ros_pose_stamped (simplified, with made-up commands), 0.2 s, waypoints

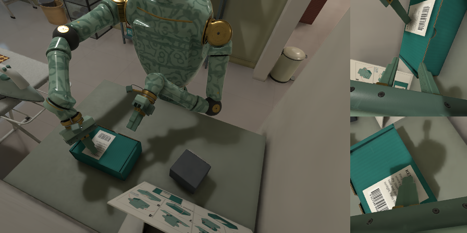R 676 -34 877, 20 49 -85, 96 -29 6, 0. L 541 56 910, 90 -6 -42, -43 -1 -90, 40. Base. Camera 879 341 1532, -58 -19 -79, -39 92 6
right_pose: {position: {x: 0.6763, y: -0.0340, z: 0.8769}, orientation: {x: -0.767, y: -0.580, z: -0.236, w: 0.142}}
right_gripper: {position: 0.0000}
left_pose: {position: {x: 0.5407, y: 0.0559, z: 0.9096}, orientation: {x: -0.587, y: 0.607, z: -0.398, w: 0.359}}
left_gripper: {position: 0.0400}
base: {forward: 0.0000, left: 0.0000, turn_left: 0.000}

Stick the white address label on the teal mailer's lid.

right_pose: {position: {x: 0.6519, y: -0.0335, z: 0.8905}, orientation: {x: -0.768, y: -0.580, z: -0.234, w: 0.139}}
left_pose: {position: {x: 0.5404, y: 0.0735, z: 0.9142}, orientation: {x: -0.594, y: 0.618, z: -0.386, w: 0.339}}
base: {forward: 0.0010, left: 0.0000, turn_left: 0.000}
